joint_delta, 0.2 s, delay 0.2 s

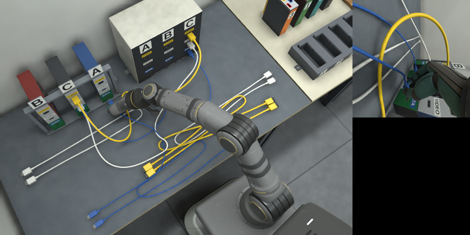R joints -6 37 12 83 63 28 -142, 623 241 47, 66 7 -75, -3 100 6, 4, tips 13 27 104, 14 50 105, 6 38 52. Torso joints 443. Base. Camera 85 317 1127, 32 -21 -92, -55 -84 0

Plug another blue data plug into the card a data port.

R491523486460481513524496t502513496i502487496m500500500 B500500500
